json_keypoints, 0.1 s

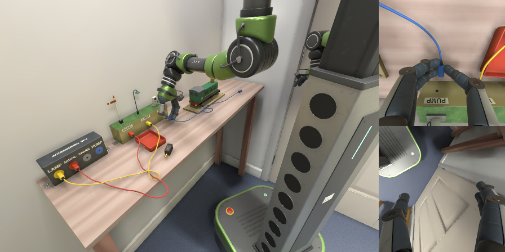R 177 -242 84, 28 -17 -94, 89 -32 32, 126, tips 0 -75 146, 12 74 147, -12 74 147. L 340 379 44, 1 0 -100, -41 91 0, 6, tips 0 11 145, 12 -12 147, -12 -13 147. Base. Camera -360 559 464, 78 -30 -55, -39 -92 -5
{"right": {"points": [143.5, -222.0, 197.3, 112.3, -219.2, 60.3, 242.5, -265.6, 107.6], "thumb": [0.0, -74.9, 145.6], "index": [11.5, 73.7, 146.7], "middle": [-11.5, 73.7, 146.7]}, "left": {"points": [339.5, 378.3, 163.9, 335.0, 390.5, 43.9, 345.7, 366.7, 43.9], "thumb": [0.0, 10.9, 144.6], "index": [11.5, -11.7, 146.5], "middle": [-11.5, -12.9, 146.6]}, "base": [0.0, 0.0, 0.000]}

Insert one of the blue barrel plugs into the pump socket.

{"right": {"points": [143.7, -222.0, 197.3, 112.4, -219.0, 60.4, 242.6, -265.6, 107.5], "index": [11.5, 73.6, 146.7], "middle": [-11.5, 73.6, 146.7]}, "left": {"points": [339.4, 378.3, 164.1, 336.1, 387.6, 44.1, 344.3, 369.4, 44.1], "thumb": [0.0, -0.1, 139.9], "index": [11.5, -1.8, 142.6], "middle": [-11.5, -2.5, 142.6]}, "base": [0.0, -0.2, 0.000]}
